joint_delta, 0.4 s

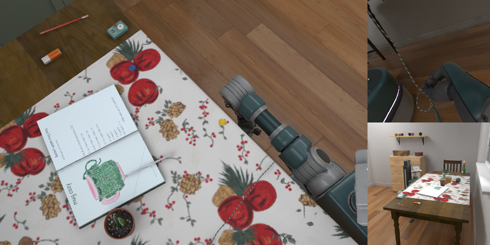R joints -48 97 -56 104 58 69 50, 128 -322 201, 8 82 -57, 100 -9 1, 0, tips 16 42 125, 23 49 125, 7 47 125, -11 43 56, -22 42 51. Torso joints 102. Camera 521 -145 1669, -19 -33 -92, -81 58 -4

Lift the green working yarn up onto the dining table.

R500500500500500500501500t501515494i498493497m499494497r500500500l501499501
